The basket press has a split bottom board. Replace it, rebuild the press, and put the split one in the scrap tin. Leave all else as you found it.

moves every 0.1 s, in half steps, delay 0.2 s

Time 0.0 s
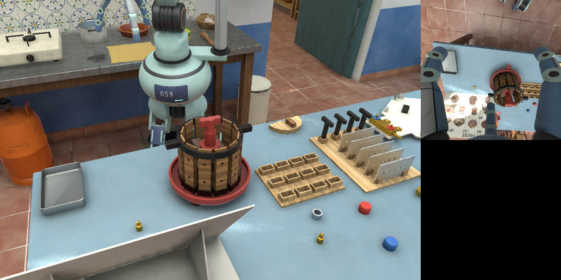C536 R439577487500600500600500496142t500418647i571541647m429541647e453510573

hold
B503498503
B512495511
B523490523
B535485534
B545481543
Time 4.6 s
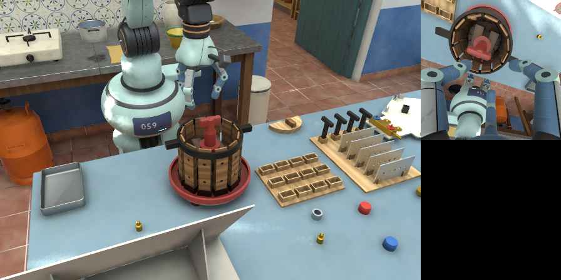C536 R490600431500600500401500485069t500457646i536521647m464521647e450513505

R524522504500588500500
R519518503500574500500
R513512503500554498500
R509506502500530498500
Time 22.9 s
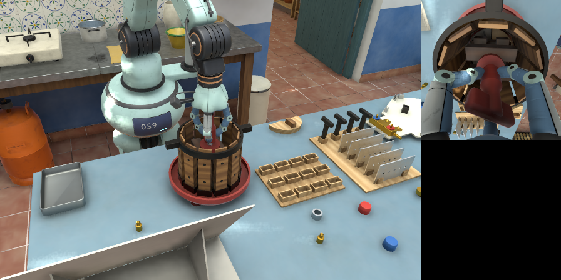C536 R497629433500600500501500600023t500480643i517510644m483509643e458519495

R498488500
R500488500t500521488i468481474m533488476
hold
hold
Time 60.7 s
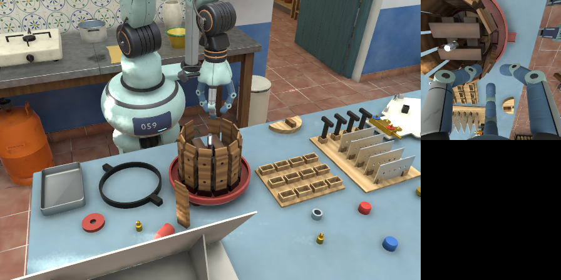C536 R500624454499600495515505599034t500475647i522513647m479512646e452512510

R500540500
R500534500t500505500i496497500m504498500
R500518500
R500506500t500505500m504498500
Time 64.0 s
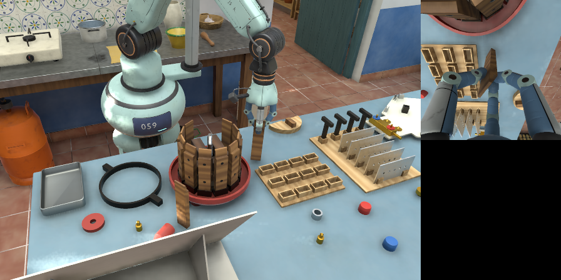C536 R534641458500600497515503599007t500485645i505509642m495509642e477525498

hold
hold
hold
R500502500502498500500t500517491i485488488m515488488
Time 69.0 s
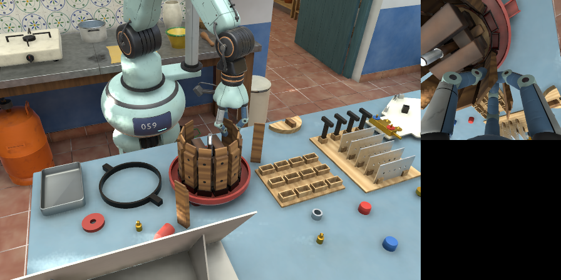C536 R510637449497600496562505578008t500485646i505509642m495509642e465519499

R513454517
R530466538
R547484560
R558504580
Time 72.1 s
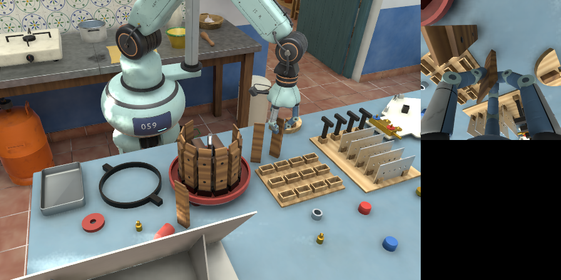C536 R550645465498600497563503577010t500484646i506509643m494510643e488532499

R500500500t500492500i510502502m490502502
Rt500495501i510501503m489501503
Ri508500503m492500503
Rm495500502
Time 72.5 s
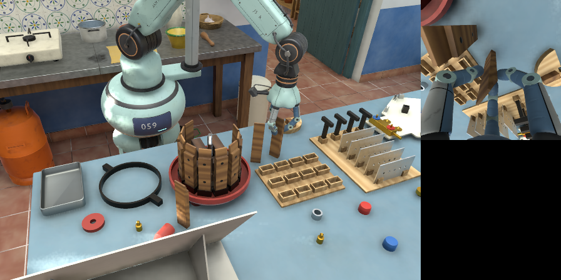C536 R550646465498600497563503577024t500476646i514512644m486512644e488532498

Ri503500501
hold
Rm499500500
hold
R500486500
R500462500
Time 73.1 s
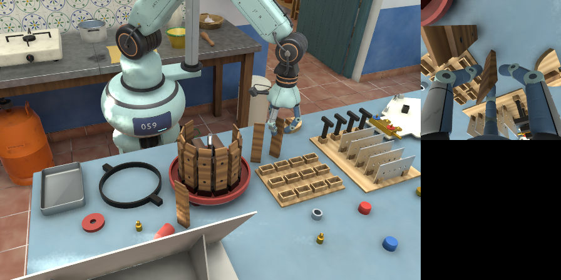C536 R550646465498600497563503577032t500475647i520512647m480512646e488532498

R498436500i501501500m499501500
R496418499500504500500
R477418481500516502500
R443430457500528502500
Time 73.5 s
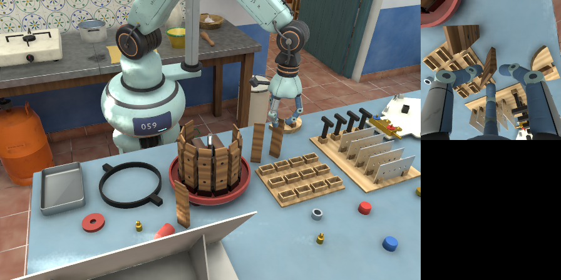C536 R550636465498600497563503577033t500475647i521512647m479512646e485529500

R416448437500534502500
R403460430500536502500
R403474428500536502500
R408486433499536502500
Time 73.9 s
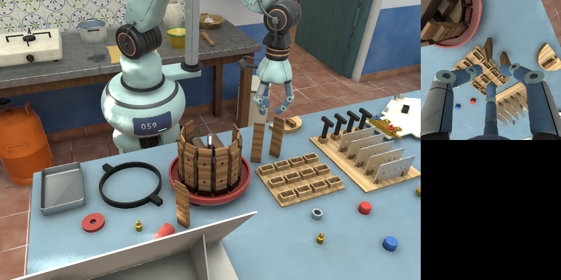C536 R539623457497600498576504565034t500476647i521513647m479513646e475522501

R426502445499532502500
R454518466499524502500
R479522483499516502500
R492512494
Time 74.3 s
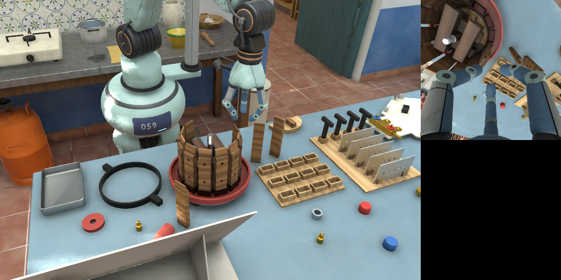C536 R518620442496600499591504541034t500476647i521513647m479513646e466519499

hold
hold
hold
R502522500
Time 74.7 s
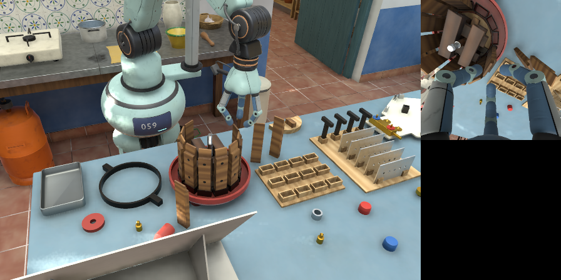C536 R517622440495600498593505536034t500476647i521513647m479513646e466520497

R502546500
R500556500
R500556500
R500554500
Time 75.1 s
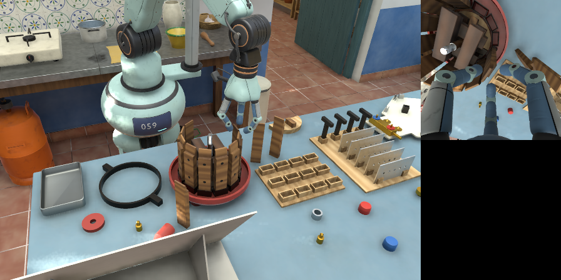C536 R517627440495600498593505536034t500476647i521513647m479513646e467521496

R500546500t500505500i496497500m504498500
R500528500
R500510500t500505500i496497500
Rt500505500i495497500m504497500
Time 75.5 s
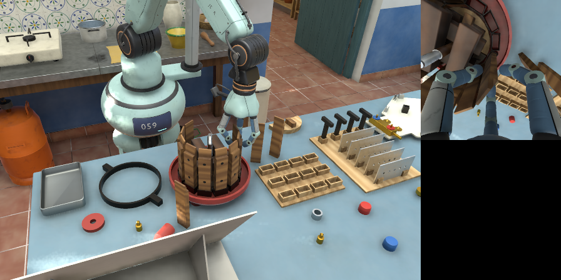C536 R517639440495600499593505536030t500478647i520512647m480512646e470525492

Rt500505500i495497500
Rt500505500i495497500m504497500
Rt500506497i493495496m506496497
Rt500519489i478486485m522487486
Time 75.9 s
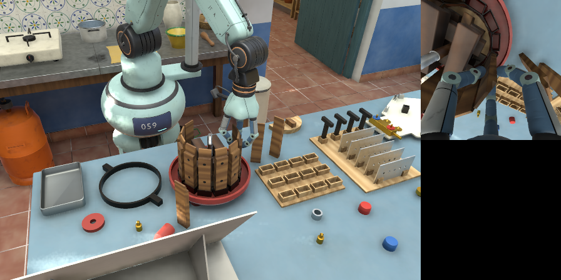C536 R517640440495600498593505536021t500482647i516510647m483510647e471525492

R500496500t500530480i467479471m533480472
R500482500t500533476i468478469m532478470
R502464500t500534476i475477474m527479473
R507456502t500532478i472478472
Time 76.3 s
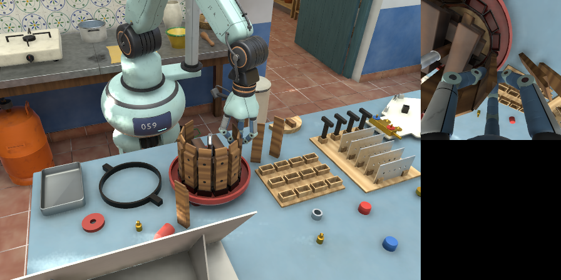C536 R517639440495600498593505536008t500484646i506508643m494508642e471525492

R515456509i472478471
R534466520500502500500
R542480537500504500500
R505496559500512500500
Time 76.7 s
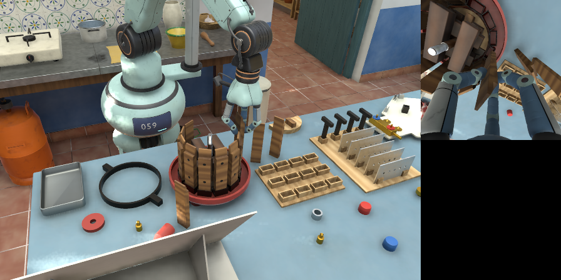C536 R519630442495600498593505536007t500485646i505509643m495509642e469523495

R457508581501524498500
R449520600501530498500
R477528603501530498500
R536530575502532500500
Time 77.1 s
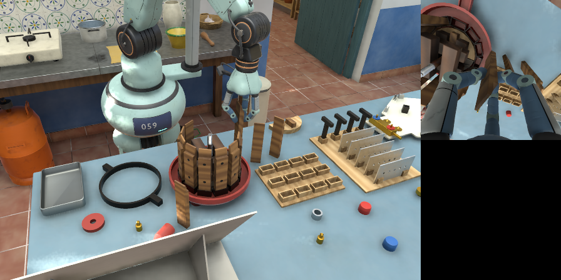C536 R518630456496600498597504524007t500485646i505509643m495509642e466518501

R588530537502532500500
R608530501502530500500
R600530480501528498500
R569534480501522498500
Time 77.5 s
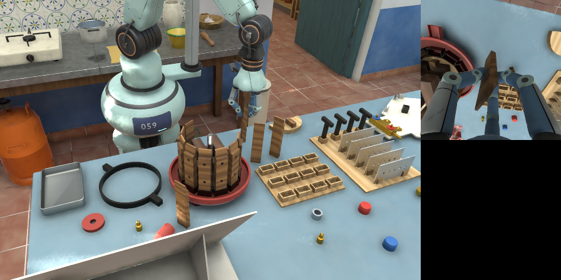C536 R528636470496600499600504500007t500485646i505509643m495509642e469518505

R534536487500514498500
R513524495500508498500
R503508497
hold
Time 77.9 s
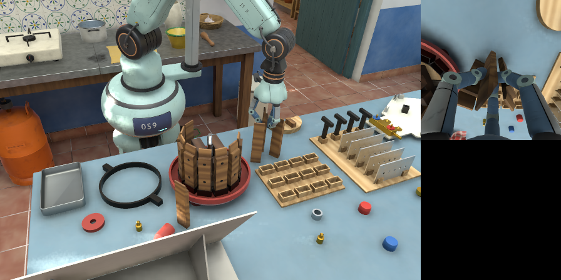C536 R540643467496600500599504486007t500485646i505509643m495509642e482527500

hold
R502508501
R503514503498502500500
R501518504
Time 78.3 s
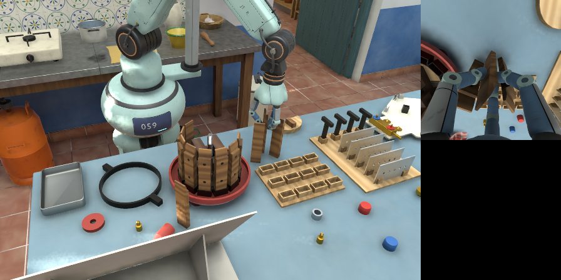C536 R541644466497600500599503485007t500485646i505509643m495509642e482527499

R500516502
R500510500
hold
hold
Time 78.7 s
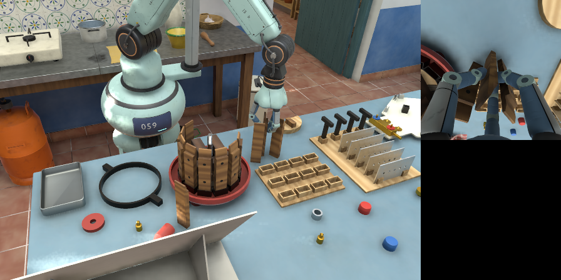C536 R541647467497600500599503484007t500485646i505509643m495509642e484529499

Rt500525485i478483480m521484482
Rt500509496i492493495m508494495
Rt500499500i501500500m499500500
Rt500497500i503501500m497501500
Rt500495500i504502500m496502500
Rt500493500i509503502m491502502
Rt500492500i511502503m489502503
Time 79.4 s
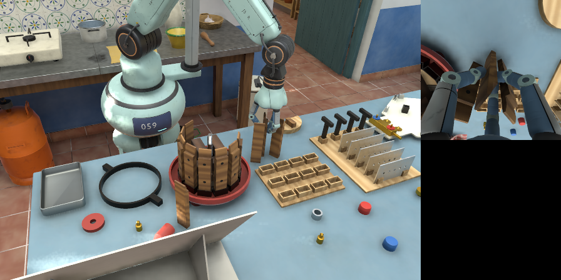C536 R541647467497600500599503484012t500482646i507510643m493510643e484529499

Rt500496500i510502502m490502503
Rt500499500i507501501m493501502
Ri504500501m496501502
hold
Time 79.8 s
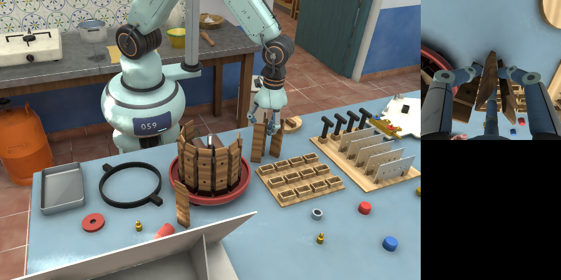C536 R541648467497600500599503484028t500475646i517512645m483512645e484529499

hold
R500474500
R500446498i501500500m499500500
R497426497
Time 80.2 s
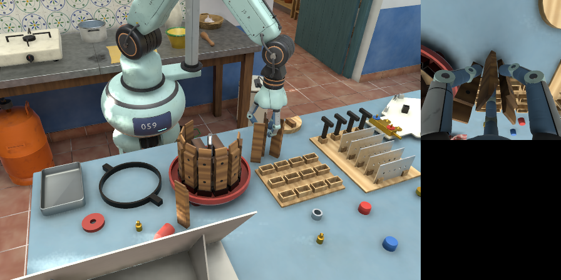C536 R541648467497600500599503484033t500475646i521512646m479513647e484529499

R491420488
R472430454
R449450416502500501500
R438458396
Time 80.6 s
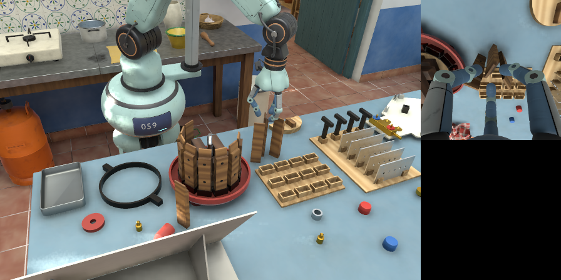C536 R540631464497600499599503484034t500475646i521512646m479513647e478524502

R436460395500500502500
R439464400
R444476409499498504500
R457498430
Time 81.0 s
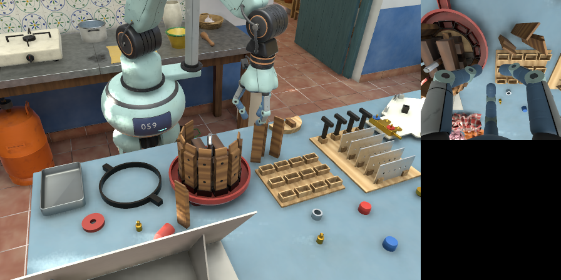C536 R526621443497600501599503484034t500475646i522512646m479513647e471522497

R475518459
R489518482
hold
hold
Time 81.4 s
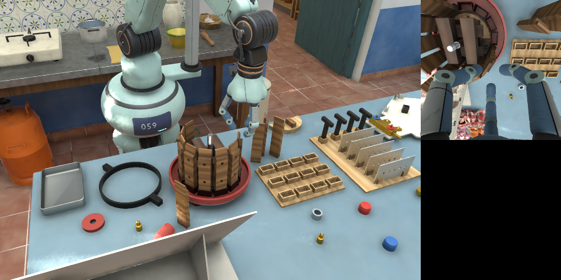C536 R518622430495600501599505485034t500475646i522512646m479513647e469525491

hold
R502520500
R502540500
R500548500
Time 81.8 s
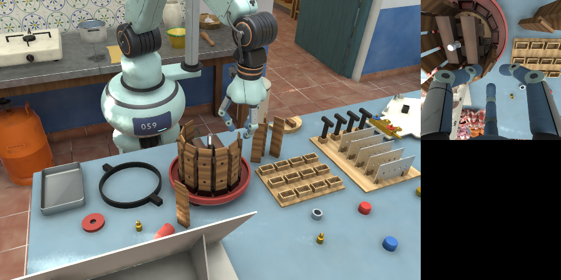C536 R518622429495600501599505485034t500475646i522512646m479513647e469525490

R500548500
R500548500
R500542500t500504500i496498500m504497500
R500524500
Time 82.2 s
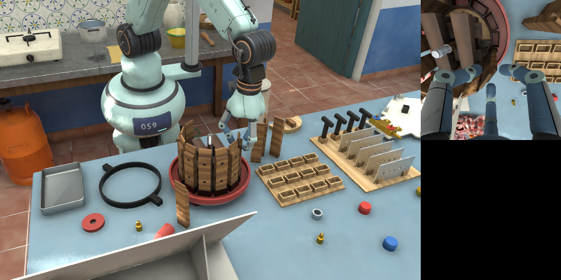C536 R518633429495600501599505485034t500475646i522512646m479513647e471528487

Rt500504500i496498500m504497500
Rt500504500i496498500m505497500
Rt500504500i496498500m505497500
Rt500504500i496498500m505497500
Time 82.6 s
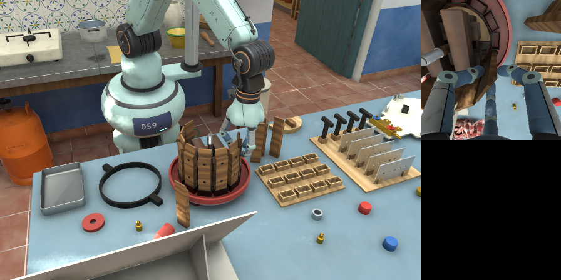C536 R518637429495600501599505485025t500479646i518510646m482510647e473530486

Rt500499500i496498500m501500500
Rt500507497i492495496m509495495
R500498500t500520489i478486484m523486483
R500482500t500531481i467480470m535479469
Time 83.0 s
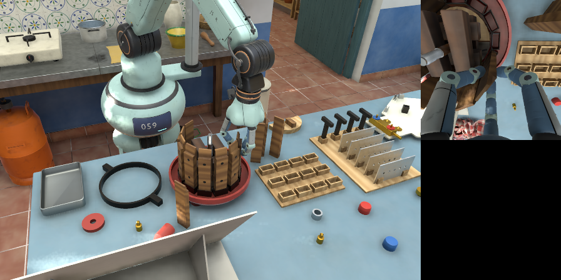C536 R518637429495600501599505485019t500481647i514509647m486509647e473530486

R500466500t500532478i470480471m530479471
R504456501t500532478i472480472m528480471
R514456498t500532479m527480472
R537466492t500531480m527479472
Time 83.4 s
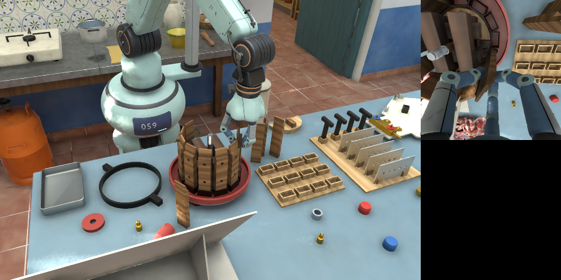C536 R518632429495600501599505485007t500483645i506507642m496507642e472529487

R558484485500496500500
R563510463500476500500
R551534443501456498500
R542552438501446498500
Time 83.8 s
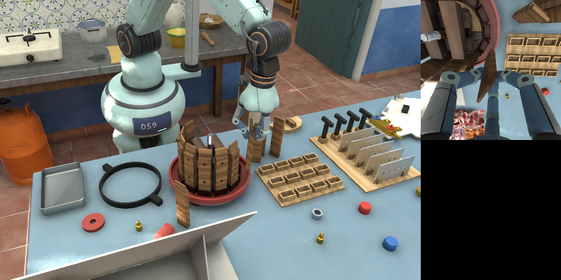C536 R527627427495600500599505489007t500484645i506507642m496508642e475530487

R533558442499446496500
R519552462497456497500
R510540481498468499500
R502520493
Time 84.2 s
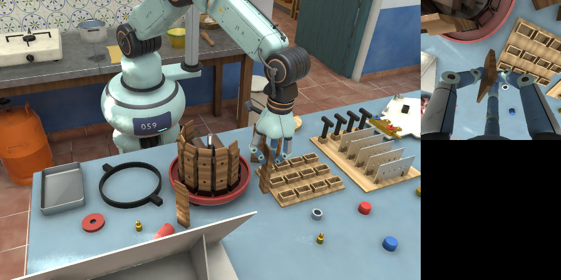C536 R536638414496600500596503526007t500484645i506507642m496508642e483545477

R500506498500496500500
hold
hold
R502506501500504498500
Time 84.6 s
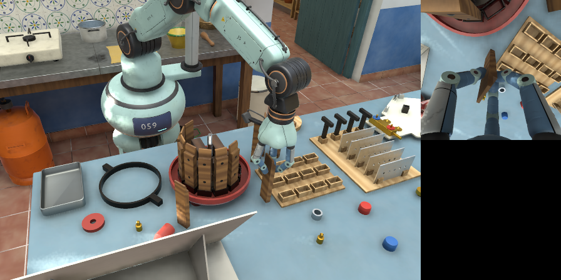C536 R537642413497600499593503536007t500484645i506507642m496508642e485548475

R502514501500506498500
R500516502
R500516500500502500500
R500510500
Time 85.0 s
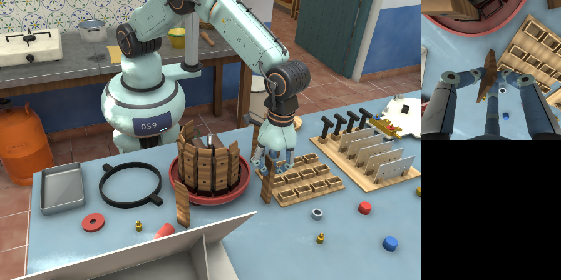C536 R537643413497600499594503534007t500484645i506507642m496508642e485549475

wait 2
R500502500
hold
R500502500
hold
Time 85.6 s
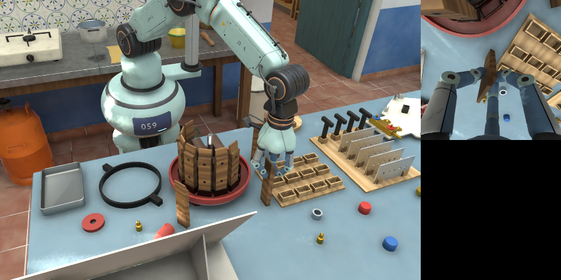C536 R537645413497600499594503533007t500484645i506507642m496508642e485550474

hold
Rt500517491i484489488m515488488
Rt500500499i499500500m501500500
Rt500498500i502501500m498501500
Rt500496500i503502500m497502500
Rt500494500i507503501m491503501
Rt500493501i509503503m489503503
Rt500496501i510503503m489503503
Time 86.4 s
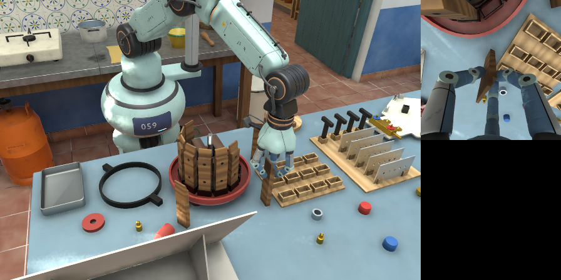C536 R537645413497600499594503533012t500481645i508509643m494509643e485550474

Rt500499501m492502503
Ri505501501m495501501
Rm496500501
Ri502500501
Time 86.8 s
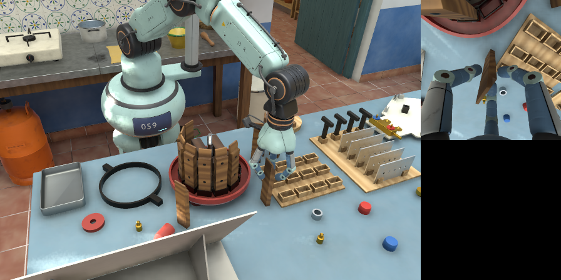C536 R537646413497600499594503533029t500475646i518512646m483512645e485550474

hold
hold
R500478500
R500454500i501500500
R500434502500502500500
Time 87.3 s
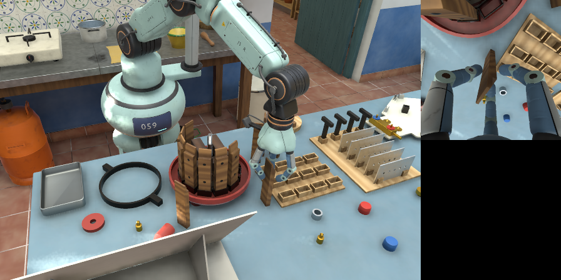C536 R537646413497600499594503533033t500475647i521512647m479512646e485550474

R496422501500510500500
R479424505502536500500
R455434511502564501500
R432446517502578501500
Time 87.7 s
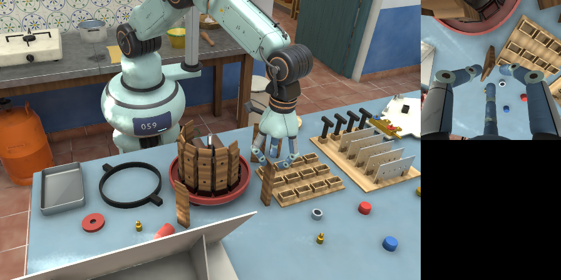C536 R537632413498600499595503530033t500475647i522512647m479512646e483545477

R421460520500578502500
R424478519501574504500
R436494516501570504500
R461512510502556501500
